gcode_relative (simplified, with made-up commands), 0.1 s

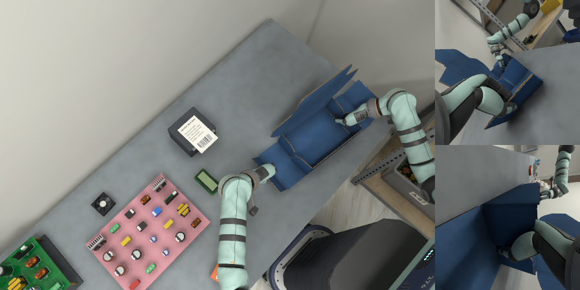R 460 -333 22, 60 -7 -80, 11 99 -1, 0, tips 13 33 104, 18 42 105, 4 43 105. L 484 6 59, 4 -27 -96, 12 96 -26, 0, tips 13 -32 104, 18 -43 105, 3 -43 105. Base. Camera 393 304 1096, 25 -23 -94, -69 -73 0

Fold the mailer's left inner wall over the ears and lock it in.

T2 G91 G1 X-0.9 Y-7.9 Z11.2 A3.9 B-0.5 C0.2 S0.3
